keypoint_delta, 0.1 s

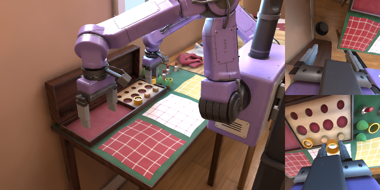R 48 590 1156, 0 100 0, 61 -1 79, 40. L -120 424 611, 0 100 0, 61 0 79, 94. Base. Camera 692, 0 51 86, 100 0 0

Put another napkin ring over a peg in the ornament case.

R482515476501500502495501495 L500500500 B500500500
